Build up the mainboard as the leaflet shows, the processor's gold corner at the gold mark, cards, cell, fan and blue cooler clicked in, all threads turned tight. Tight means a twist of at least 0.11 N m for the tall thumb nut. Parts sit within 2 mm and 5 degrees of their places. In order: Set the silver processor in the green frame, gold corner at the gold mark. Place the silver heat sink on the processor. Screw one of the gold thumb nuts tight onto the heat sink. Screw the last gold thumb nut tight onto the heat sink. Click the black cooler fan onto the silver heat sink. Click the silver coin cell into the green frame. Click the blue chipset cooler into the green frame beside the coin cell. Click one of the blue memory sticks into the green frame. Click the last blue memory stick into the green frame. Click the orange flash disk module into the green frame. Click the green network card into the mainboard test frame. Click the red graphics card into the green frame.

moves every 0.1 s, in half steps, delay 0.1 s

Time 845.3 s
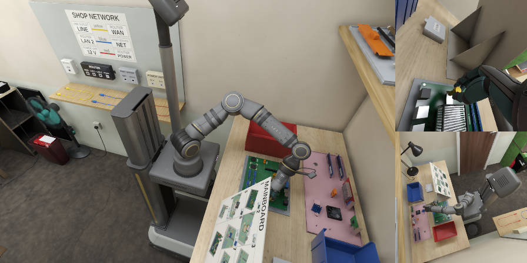C544 R573691353500600499414500448009t512528605i520549606m505550605e536627419

R500500498502586500500
Rt503513496i498492498m500494498
R498500499500486500500t501504499i499497499m500498499
R500500498500442500500t500499500i500501500m500501500
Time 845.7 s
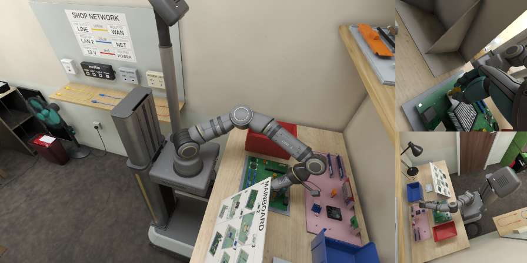C544 R573691353500600500400500503009t512528605i520550606m505550605e543633408

R500500498500406500500t500499500m500501500
R500498498500386500500t500499500i500502500m500502500
R500498498500376500500t500498500i500502500m500503500
R500498498500374500500t500496499i500506499m500505499
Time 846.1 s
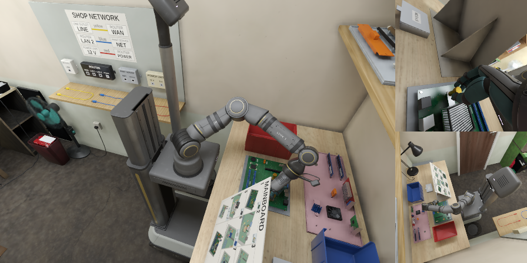C544 R573691353500600500411500455013t512526605i520552606m505552605e537627417

R500498498498374500500i500504499m500504500
R500498500498376500500t500499499m500501500
R500498500498376500500i499500500
R500500498500376500500i500499500
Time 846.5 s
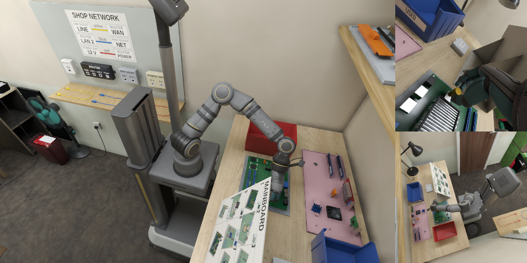C544 R573691353500600500471500404021t512523604i520556605m505556605e522614425

R500502498500376500500
R500502498500382500500t501502500i500497500m500498500
R502500500500414498500t501503500i500495500m500495500
Rt500503501i500495500
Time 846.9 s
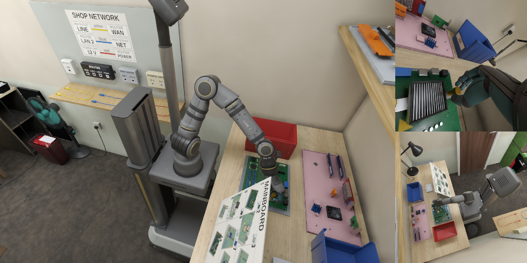C544 R573691353499600500548500412019t512524604i520555605m505555605e506600413

R502498500500514500500t500503501i500494500m500495500
R501500498500558500500t500498500i500494500m500495500
R502500500500594500500i500499500m500495500
R502500500500614500500t501508498i499497499m500498499
